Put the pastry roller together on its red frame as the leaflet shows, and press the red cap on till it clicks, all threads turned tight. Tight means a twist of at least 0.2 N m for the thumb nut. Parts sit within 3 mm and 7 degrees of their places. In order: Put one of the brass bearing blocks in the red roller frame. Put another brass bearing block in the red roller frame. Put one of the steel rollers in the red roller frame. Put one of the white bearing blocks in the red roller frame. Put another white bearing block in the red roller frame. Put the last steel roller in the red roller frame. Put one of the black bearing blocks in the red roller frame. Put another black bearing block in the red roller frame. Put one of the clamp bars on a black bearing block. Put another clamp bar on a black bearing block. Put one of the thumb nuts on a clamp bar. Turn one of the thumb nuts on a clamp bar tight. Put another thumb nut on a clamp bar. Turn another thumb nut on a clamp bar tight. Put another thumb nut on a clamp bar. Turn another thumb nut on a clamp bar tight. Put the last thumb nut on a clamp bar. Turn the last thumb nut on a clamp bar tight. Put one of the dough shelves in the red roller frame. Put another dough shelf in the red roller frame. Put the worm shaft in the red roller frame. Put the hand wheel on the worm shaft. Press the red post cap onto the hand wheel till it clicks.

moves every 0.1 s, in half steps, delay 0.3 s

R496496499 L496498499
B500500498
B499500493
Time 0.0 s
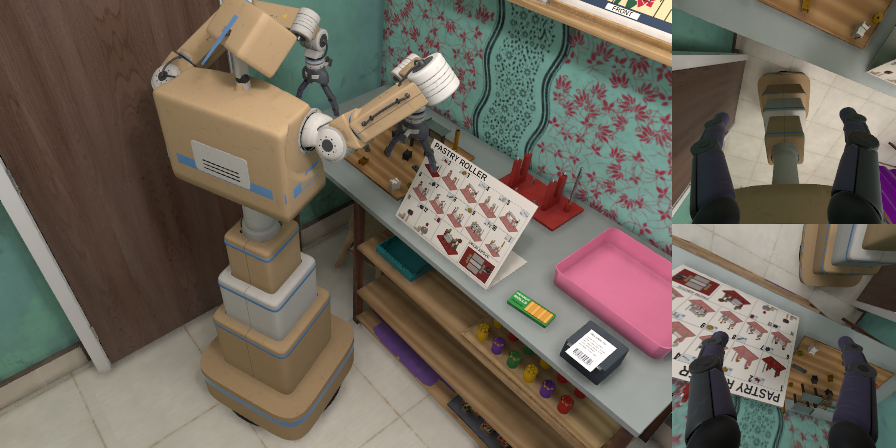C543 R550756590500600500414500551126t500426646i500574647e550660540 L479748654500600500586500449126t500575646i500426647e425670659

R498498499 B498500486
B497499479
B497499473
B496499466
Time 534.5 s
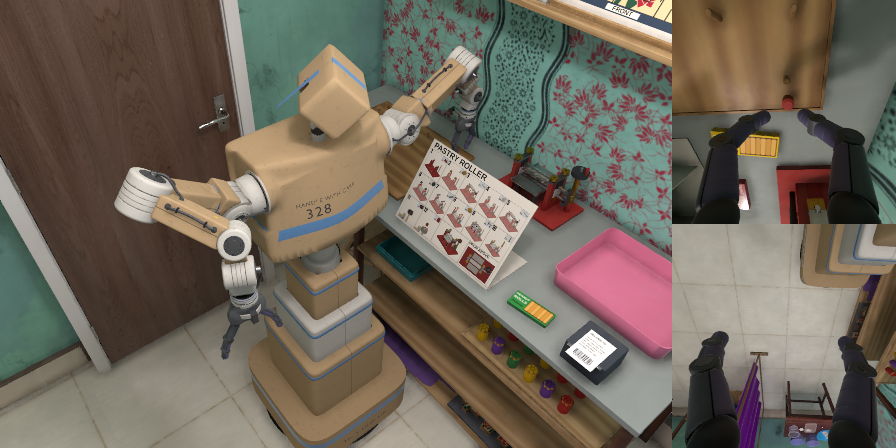C543 R445777448500600500580500560126t500426646i500574647e400681467 L612816688500600500580500560031t500524646i500476647e590709647

L502532502
L500526502
L498518502
L496512502
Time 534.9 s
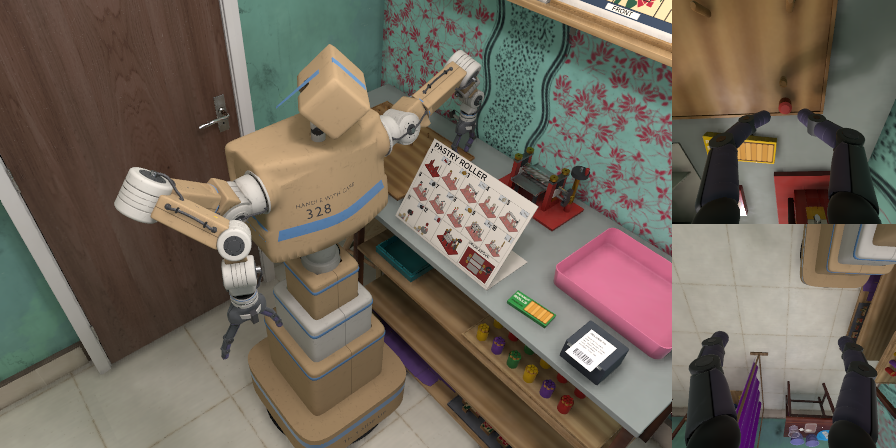C543 R445777448500600500580500560126t500426646i500574647e400681467 L613822688500600500580500560031t500524646i500476647e591716648

L498506500
hold
L498498500
hold
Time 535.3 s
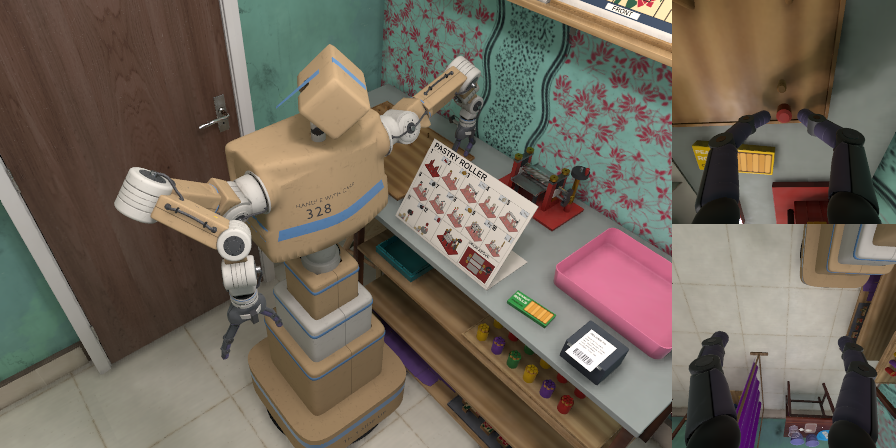C543 R445777448500600500580500560126t500426646i500574647e400681467 L613827688500600500580500560031t500524646i500476647e592719649

hold
Lt500494500i500506500
Lt500488500i500512500
Lt500489500i500512500
Lt500496498i500506498
Lt500493497i500511495
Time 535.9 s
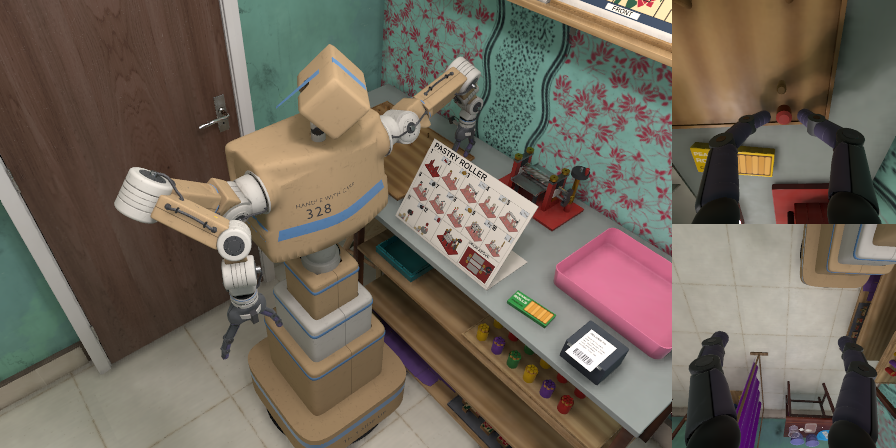C543 R445777448500600500580500560126t500426646i500574647e400681467 L613827688500600500580500560029t500523646i500477647e592719649

L498498500t500488494i500518491
hold
Lt500487495i500518493
hold
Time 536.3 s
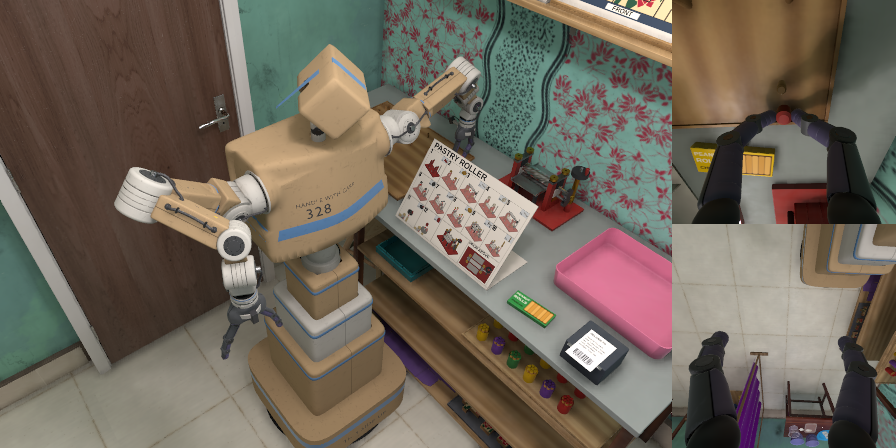C543 R445777448500600500580500560126t500426646i500574647e400681467 L613827688500600500580500560015t500516646i500485646e592719649

hold
L498494500i500518492
L498476500
L498456500
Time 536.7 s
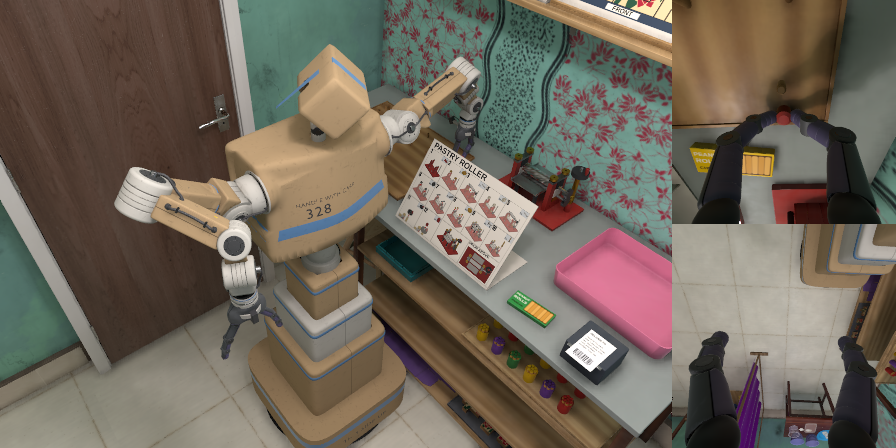C543 R445777448500600500580500560126t500426646i500574647e400681467 L613827688500600500580500560013t500515645i500485646e592719649

L500432498
L506414494
L523404482
L540400471
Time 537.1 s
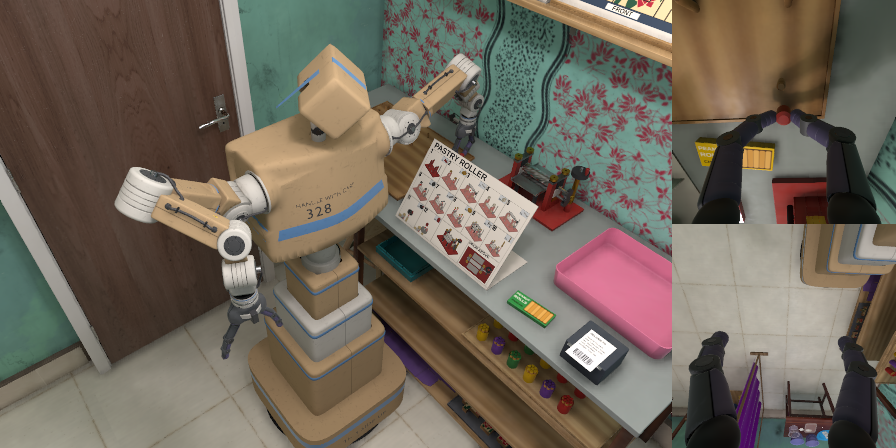C543 R445777448500600500580500560126t500426646i500574647e400681467 L613823688500600500580500560013t500515646i500485646e591715648

L555404462
L561410457498502500500
L559420458
L549434468
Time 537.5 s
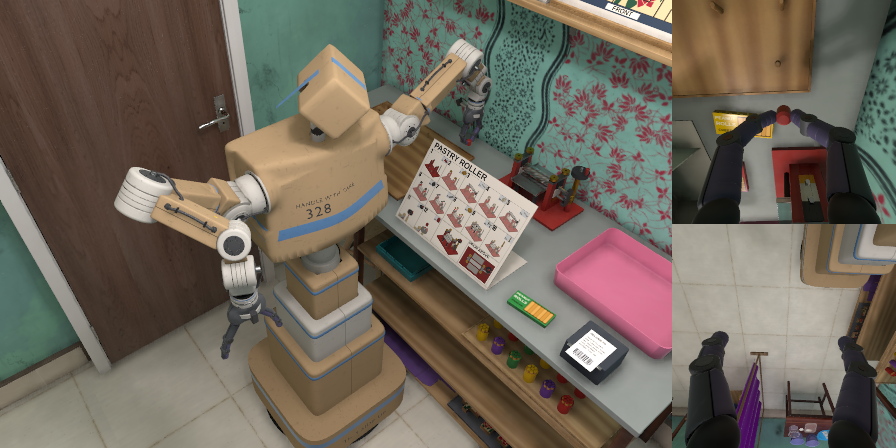C543 R445777448500600500580500560126t500426646i500574647e400681467 L619803685500600501580499560013t500515646i500485646e590700642

L534452477
L521468486
L509482493
hold
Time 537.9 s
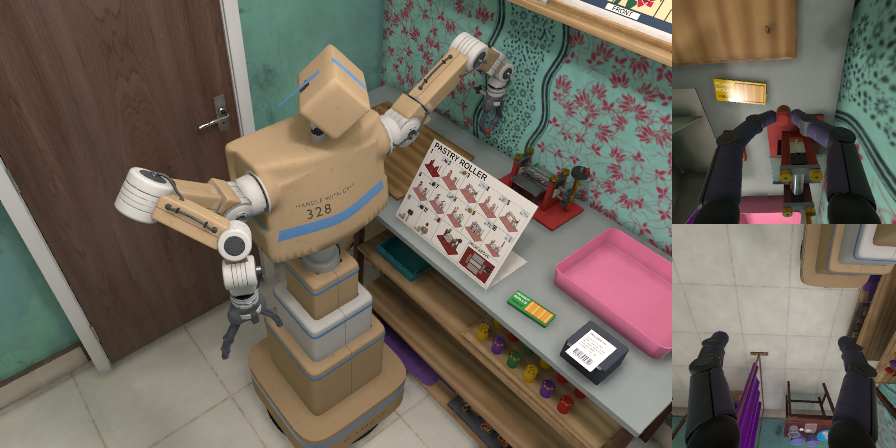C543 R445777448500600500580500560126t500426646i500574647e400681467 L632785676500600500580499560013t500515646i500485646e591692635

hold
hold
hold
hold
B504500500
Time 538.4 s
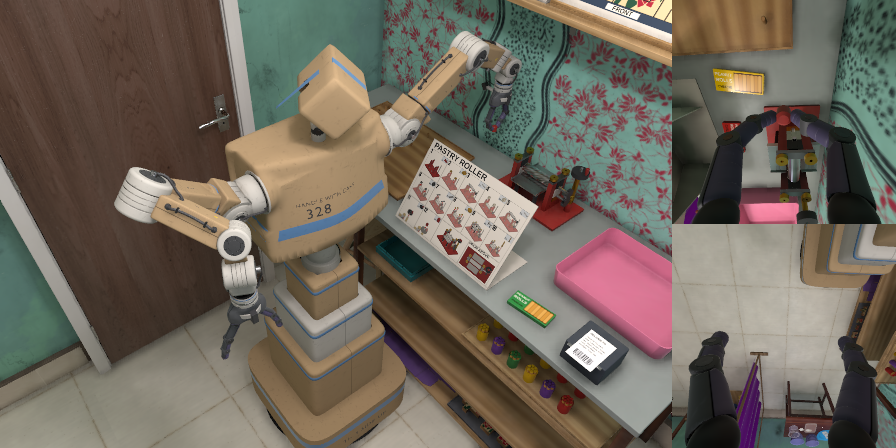C543 R445777448500600500580500560126t500426646i500574647e399681467 L634783674500600500580500560013t500515646i500485646e590691634

B512501500
L500496498 B520501500
B527501501
B534502501
B540502501
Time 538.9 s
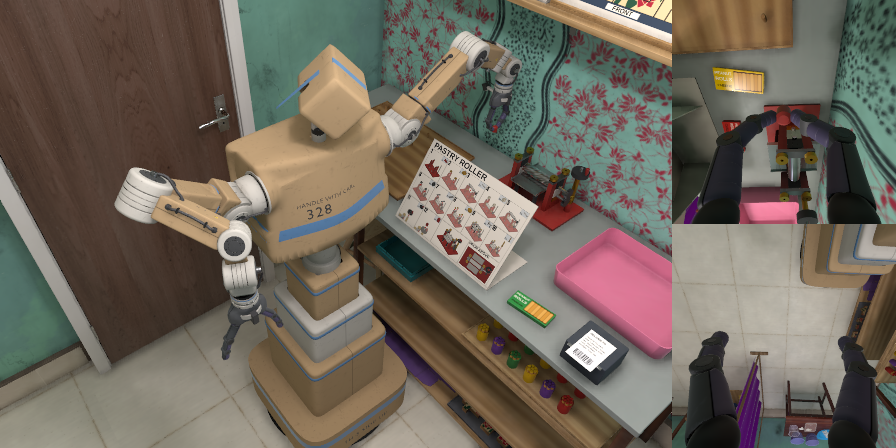C543 R446777447500600500580500560126t500426646i500574647e401681465 L635783673501600500580500560013t500515646i500485646e592691633

B545502501
B548502500
B548502500
B549503501
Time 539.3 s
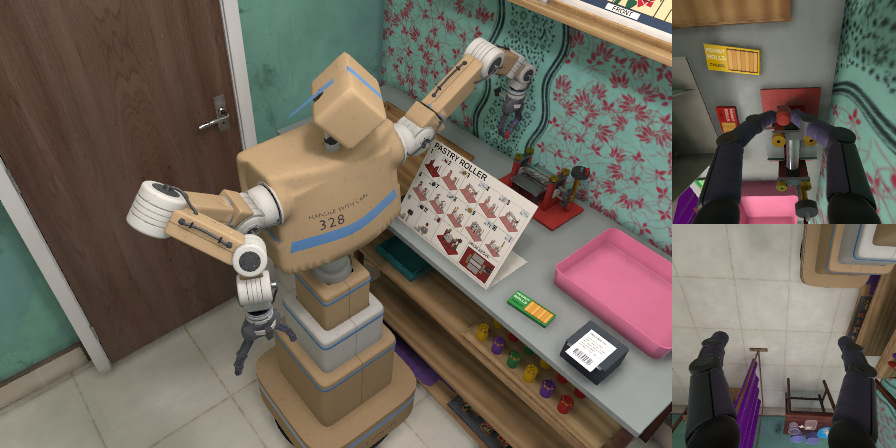C543 R457777434500600500580500560126t500426646i500574647e414681450 L646783660500600500580500560013t500515646i500485646e604691618

B548503501
B545502501
B539502501
B533502500
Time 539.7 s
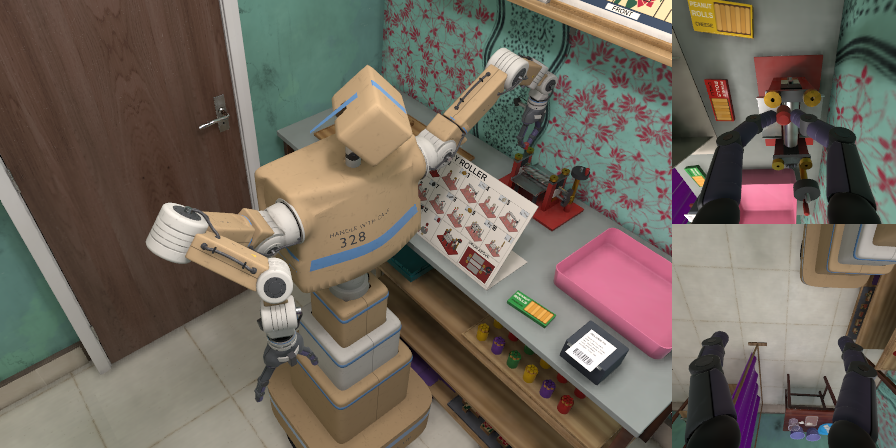C543 R469777419500600500580500560126t500426646i500574647e424681438 L658783646500600500580500560013t500515646i500485646e614691606

B528501500
B519501500
B511501500
hold
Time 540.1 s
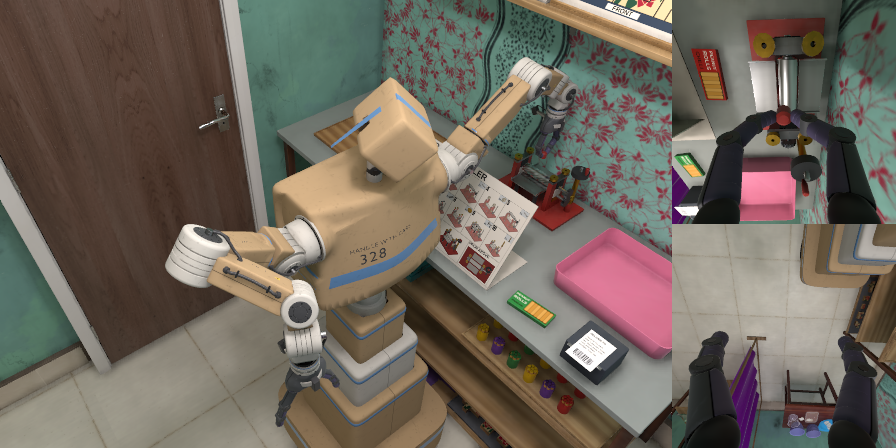C543 R482777405500600500580500560126t500426646i500574647e436681423 L670783632500600500580500560013t500515646i500485646e627691591

hold
hold
hold
hold
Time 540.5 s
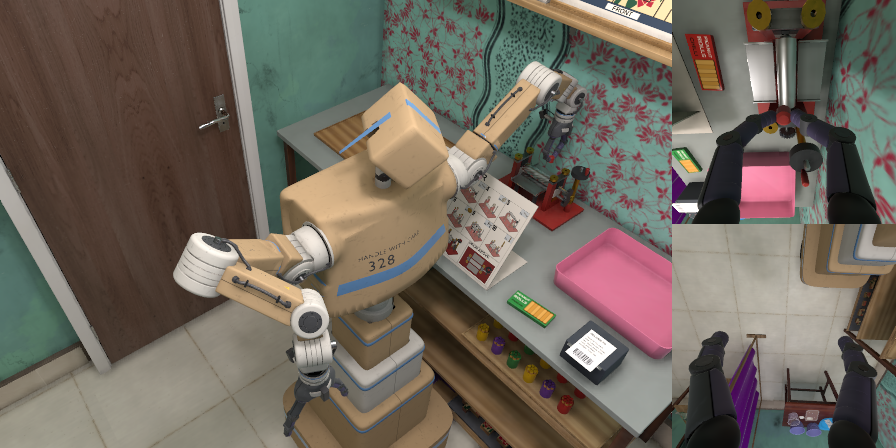C543 R484777402500600500580500560126t500426646i500574647e438681421 L672783629500600500580500560013t500515646i500485646e628691589

hold
hold
L511488491
L528476480
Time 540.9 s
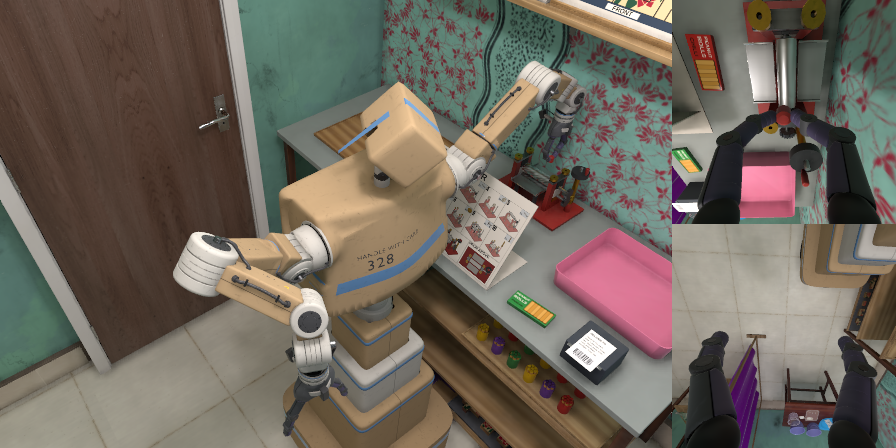C543 R484777402500600500580500560126t500426646i500574647e439681421 L672783629500600500580500560013t500515646i500485646e629691589

L549464466
L564456455500502500500
L564456455
L555466462
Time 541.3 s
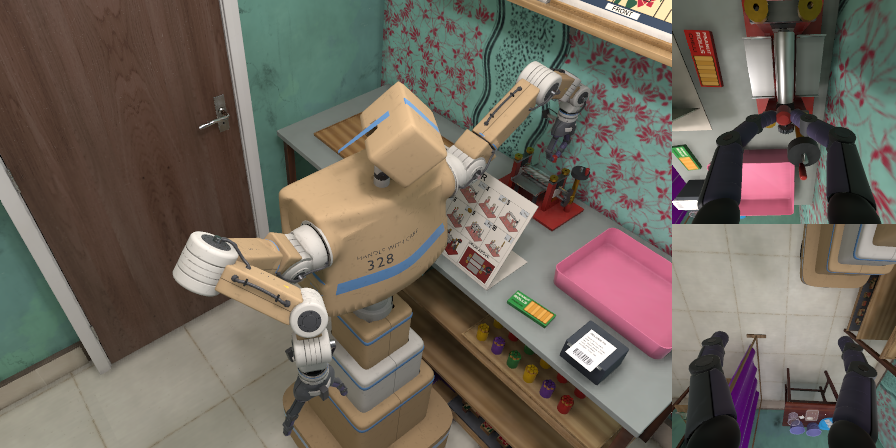C543 R484777402500600500580500560126t500426646i500574647e439681421 L675781627500600500580500560013t500515646i500485646e629691588

L540478471
L528492480
L515504489
L504514496
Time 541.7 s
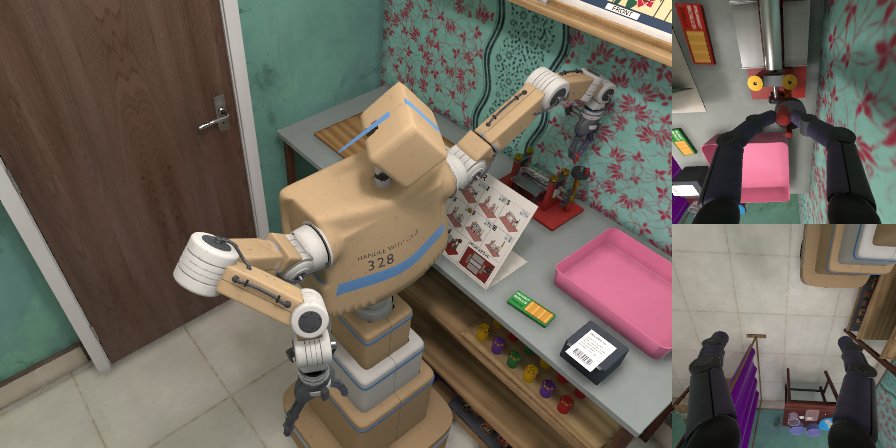C543 R485777402500600500580500560126t500426646i500574647e438681421 L690772617500600500580500559013t500515646i500485646e634695584

L498516500
L496510500
L496506500
L498504500
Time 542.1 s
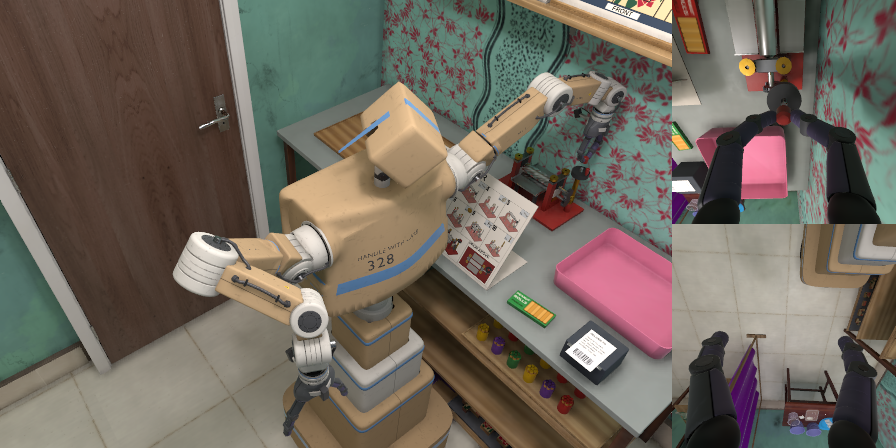C543 R484777402500600500580500560126t500426646i500574647e438681421 L693774615500600500580500559013t500515646i500485646e636697584

hold
hold
hold
L496504502t500480490i500530484
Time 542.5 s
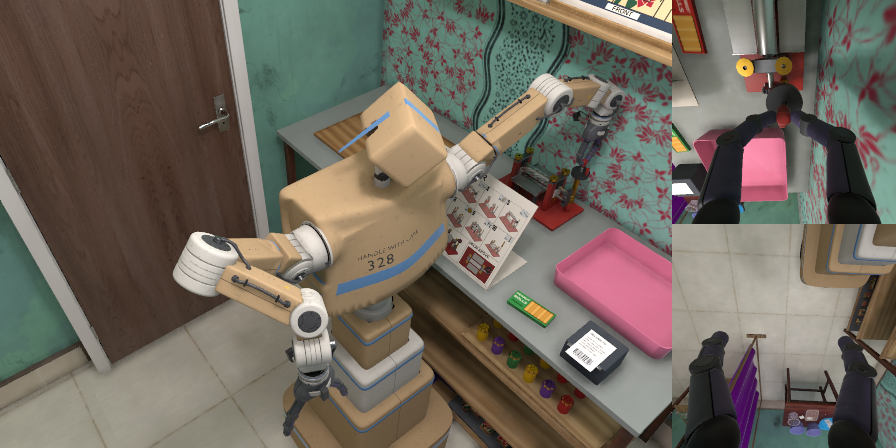C543 R484777402500600500580500560126t500426646i500574647e438681421 L693776615500600500580500559013t500515646i500485646e636698584

L496512502t500469482i500543471
L498514502t500468480i500545468
L498510502t500468480
L498506502i500545468
L496502500
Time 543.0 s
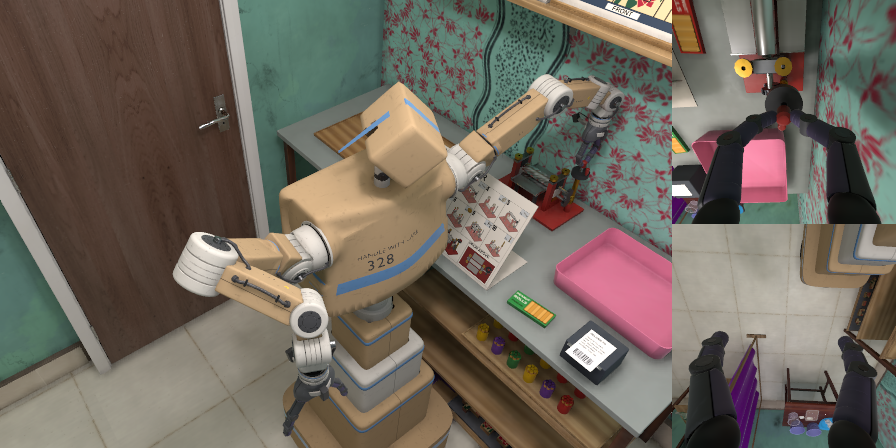C543 R484777402500600500580500560126t500426646i500574647e438681421 L693778615500600500580500559012t500514645i500486646e637699584

L496500500t500469481
hold
hold
L498504500
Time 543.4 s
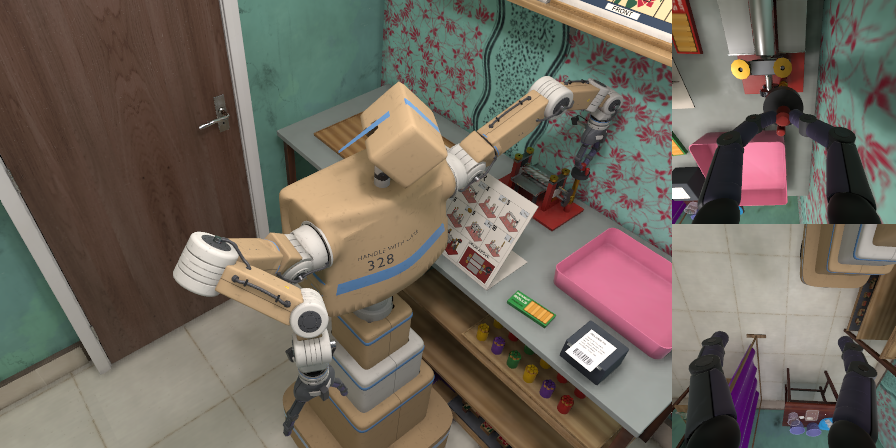C543 R484777402500600500580500560126t500426646i500574647e438681421 L693780615500600500580500559011t500513645i500485646e637699584

L498510500
L498512500
L496510500
L496512500
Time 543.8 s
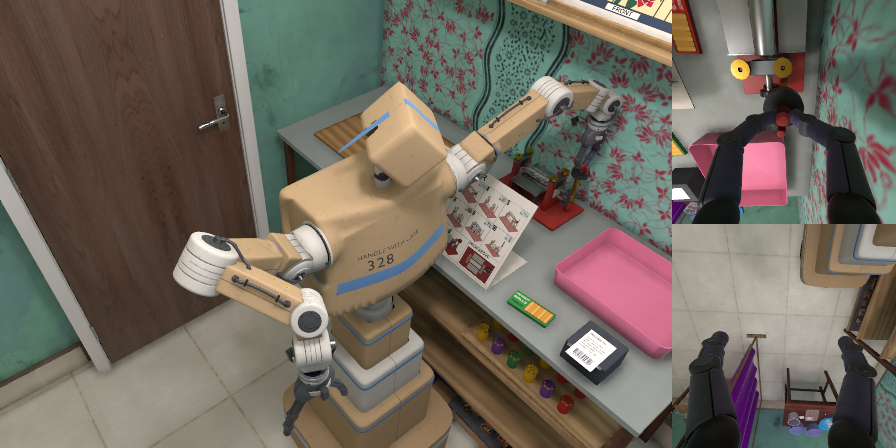C543 R484777402500600500580500560126t500426646i500574647e438681421 L693781615500600500580500559011t500513645i500485646e637700584

L498514500
L498512500
hold
hold
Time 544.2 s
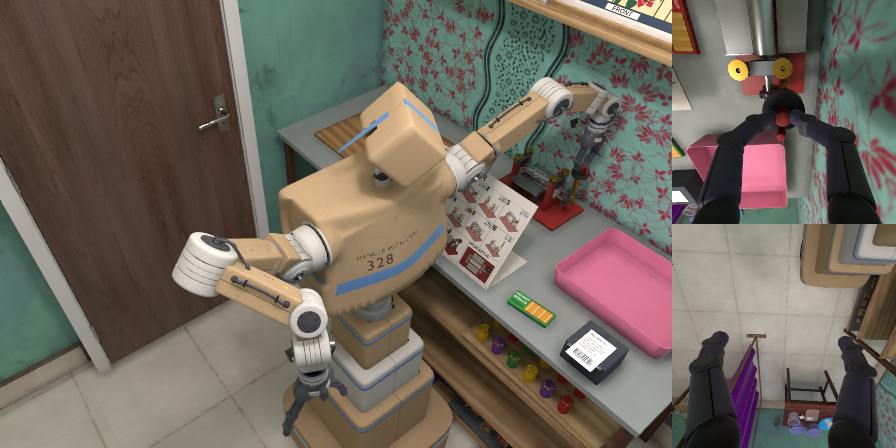C543 R484777402500600500580500560126t500426646i500574647e439681421 L693783615501600500580499559011t500513644i500485645e638701584

L498504500
L498496500
L498492500
L498490500
hold
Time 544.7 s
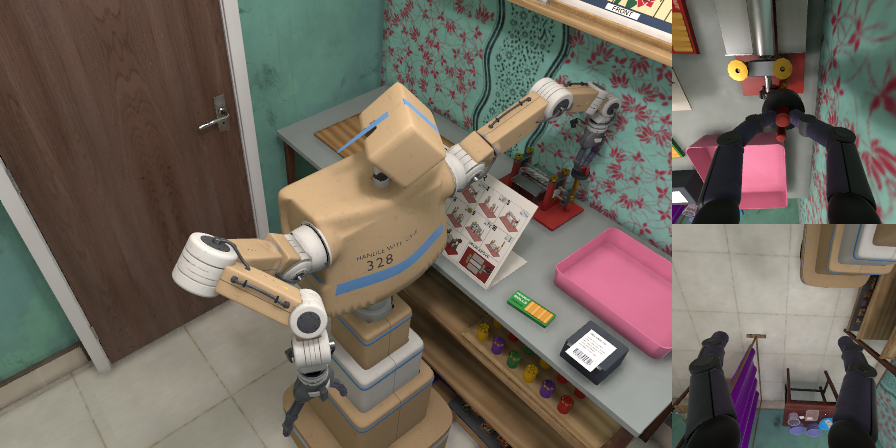C543 R484777402500600500580500560126t500426646i500574647e439681421 L693782615500600500580499559011t500513644i500485646e638701584

hold
Lt500484492i500527487
Lt500499500i500501500
Lt500502500i500498500
L498492500t500503500i500496500
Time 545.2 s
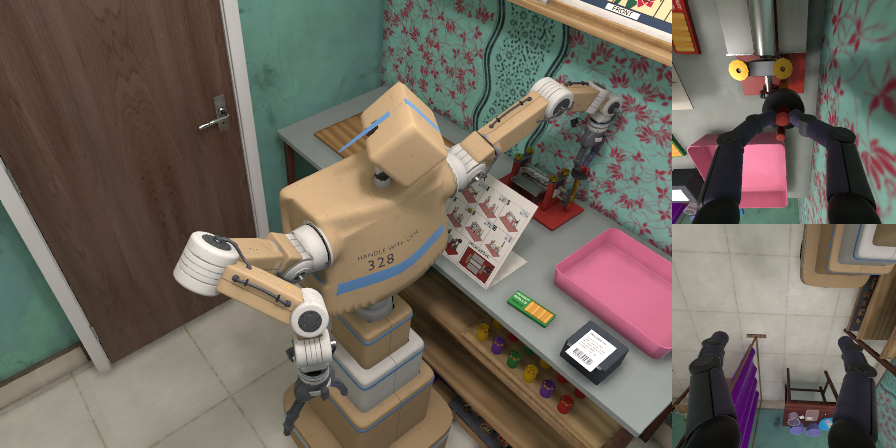C543 R484777402500600500580500560126t500426646i500574647e438681421 L693782615500600500580500559012t500513645i500485646e637700584

L496494500t500510500i500491500
Lt500524500i500477499
Lt500520501i500481500
Li500488500
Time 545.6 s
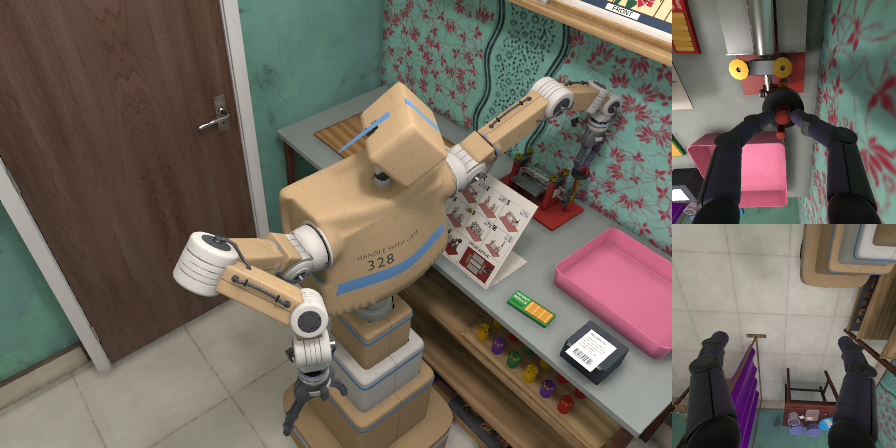C543 R484777402500600500580500560126t500426646i500574647e438681421 L694781615500600500580500559018t500516645i500482647e637700584

hold
hold
L496486500
L496466500
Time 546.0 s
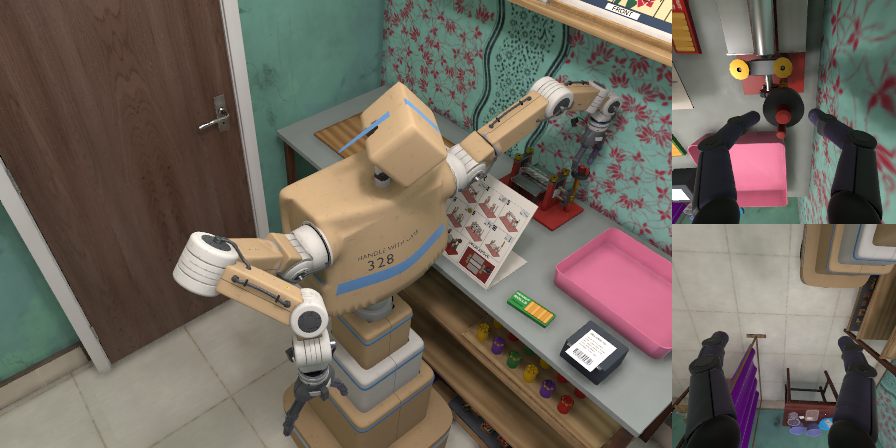C543 R484777402500600500580500560126t500426646i500574647e438681421 L693781615500600500580500559059t500538646i500463647e637700584

L494444502
L492428505
L477428514
L458438527
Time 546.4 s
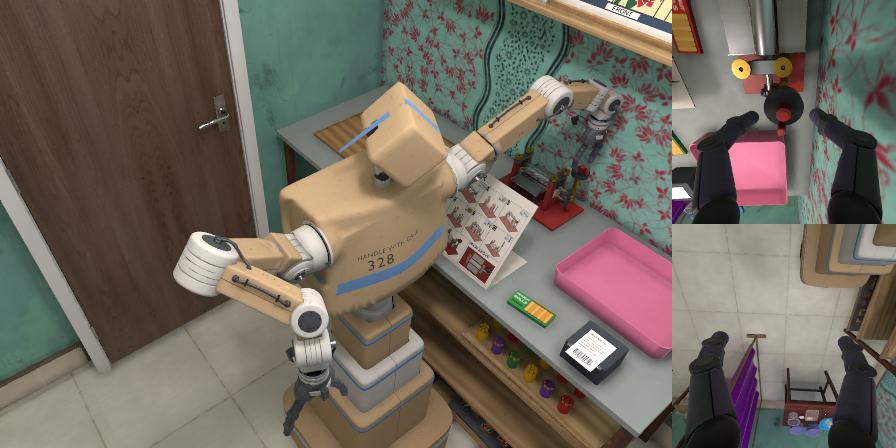C543 R484777402500600500580500560126t500426646i500574647e438681421 L693779615500600500580500559060t500538646i500462647e637698584

L451450532
L456466528
L464476521500500502500
L475484516
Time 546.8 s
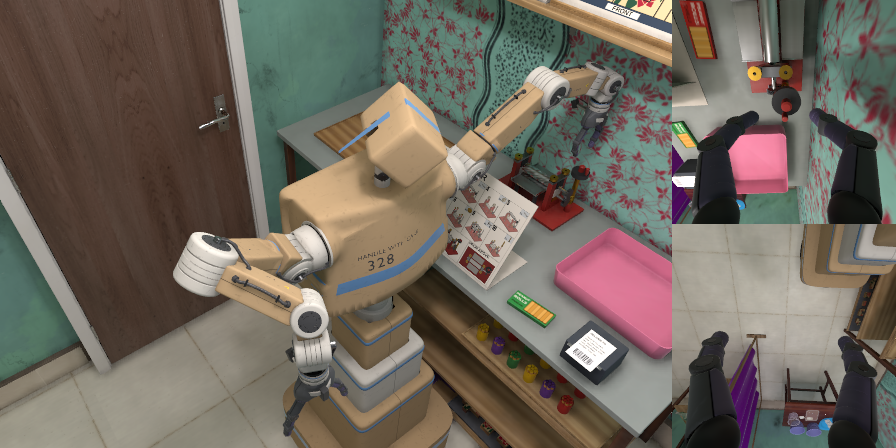C543 R484777402500600500580500560126t500426646i500574647e438681421 L689764618501600500580499559060t500538646i500462647e632691584

L483490509
L492494503
hold
hold
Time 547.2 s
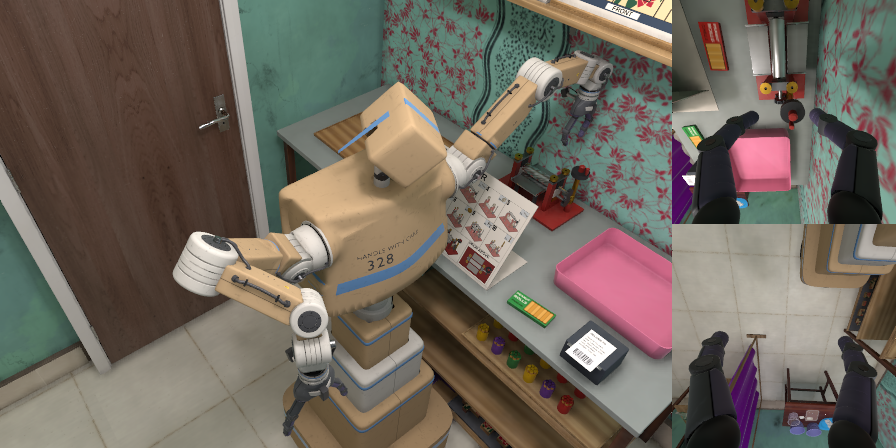C543 R484777402500600500580500560126t500426646i500574647e439681421 L682759623500600500581500559060t500538646i500462647e627687586

L506512495500502500500t500506500i500494500
L517530485500504500500
L530550476500506500500
L538562473500506498500
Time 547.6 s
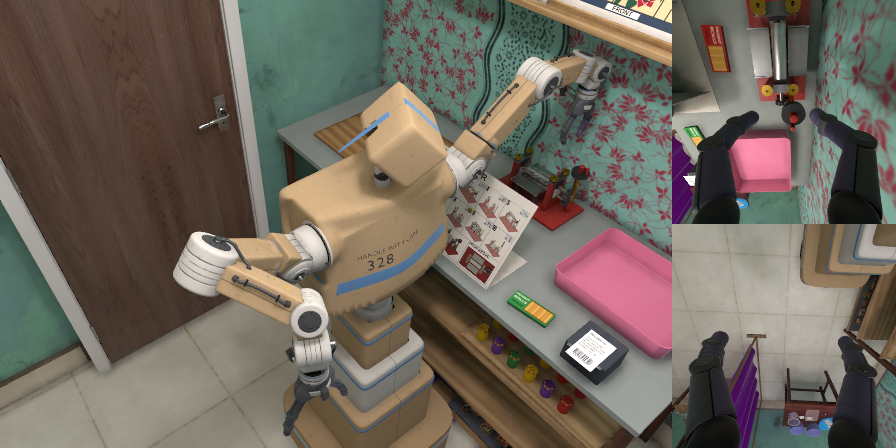C543 R484777402500600500580500560126t500426646i500574647e439681421 L681759624500600500581500559060t500539646i500462647e627687586

L540568471500506498500
L534568475500506498500
L522560482500506498500
L511550491
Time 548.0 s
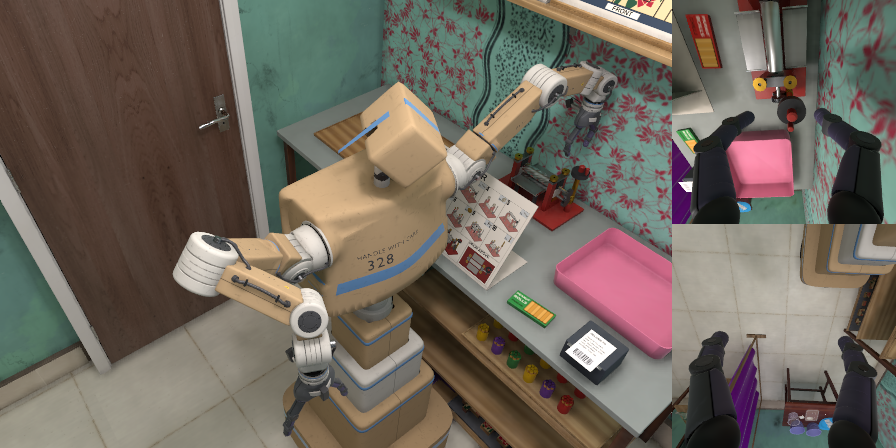C543 R484777402500600500580500560126t500426646i500574647e439681421 L687769619500600500583500556071t500544646i500457647e632692585

L502534496
L498522500
L496512500
L498508500500500500500
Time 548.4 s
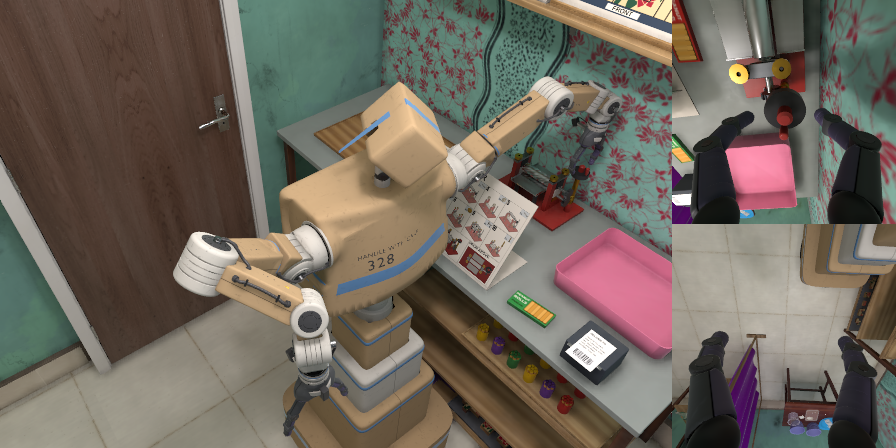C543 R485777402500600500580500560126t500426646i500574647e438681421 L693783615500600500585500553071t500544646i500456647e638701584

hold
hold
hold
Lt500494500i500506500
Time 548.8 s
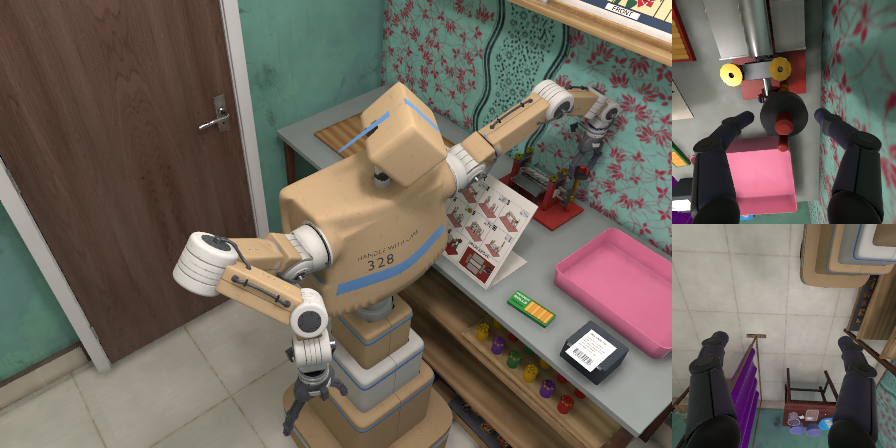C543 R484777402500600500580500560126t500426646i500574647e438681421 L693787615500600500585500553071t500544646i500456647e639703584

Lt500488500i500512500
Lt500488500i500512500
Lt500498500i500503500
Lt500495499i500509499
Lt500490498i500515497
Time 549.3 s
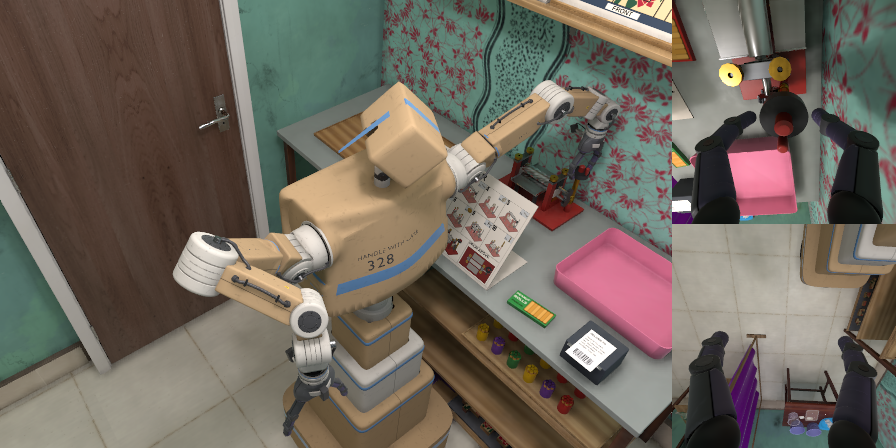C543 R484777402500600500580500560126t500426646i500574647e438681421 L693787615500600500585500553056t500536646i500464647e639703584

Lt500488497i500517496
L496496502500494500500t500487497i500517496
L496496502500486500500i500517496
L496496500500484500500
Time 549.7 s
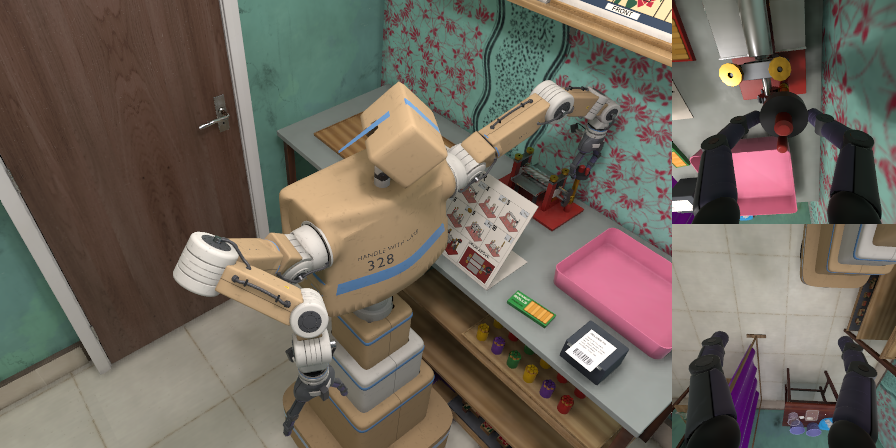C543 R484777402500600500580500560126t500426646i500574647e438681421 L693787615500600500585500553050t500533646i500467647e639703584

L496496500500484500500
L498496500500488498500
L498496500500492498500
L496496502500496500500
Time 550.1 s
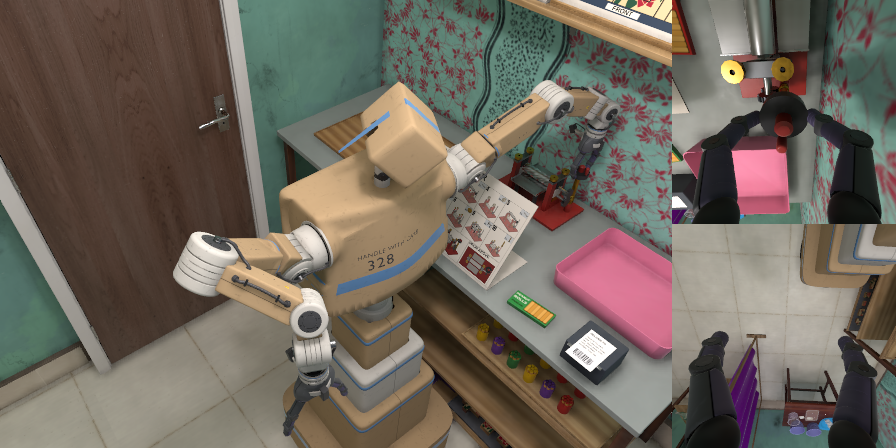C543 R484777402500600500580500560126t500426646i500574647e438681421 L693788615500600500580500559049t500533646i500468646e639703584

hold
hold
L498496500
hold
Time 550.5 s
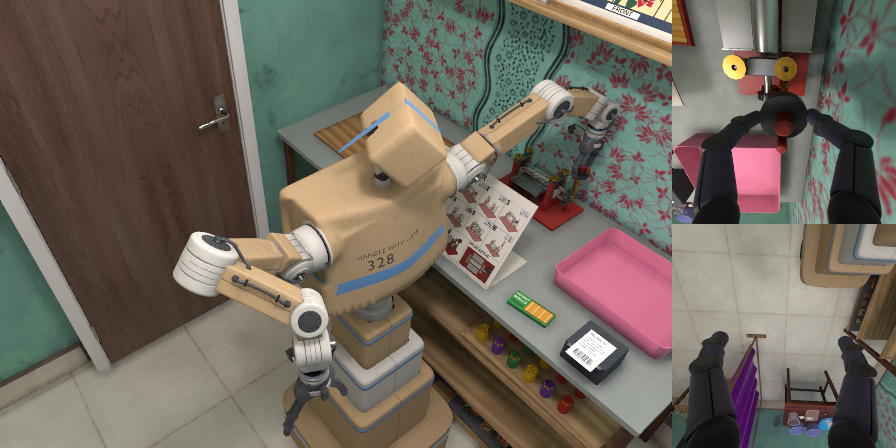C543 R484777402500600500580500560126t500426646i500574647e438681421 L693787615500600500576500565049t500533646i500468646e638702584

L496496500500494500500
L496496500500490500500
L498496500500492500500
hold
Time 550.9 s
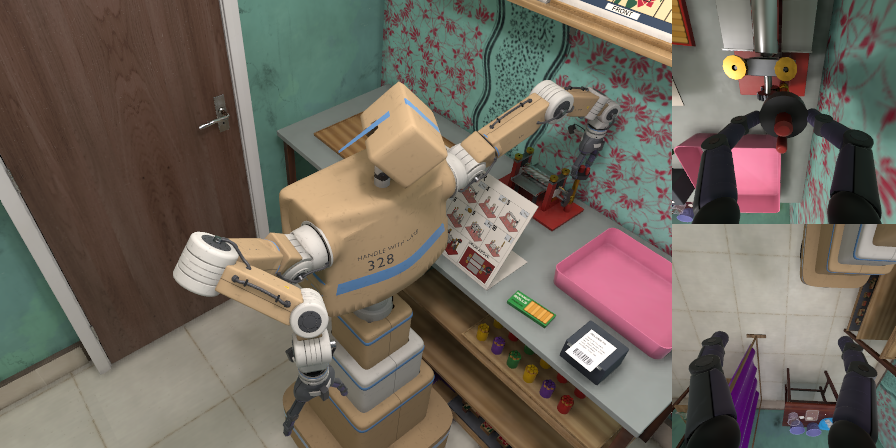C543 R484777402500600500580500560126t500426646i500574647e438681421 L693788615500600500576500565049t500533646i500468646e638703584

hold
hold
Lt500494499i500509498
Lt500501500i500501500
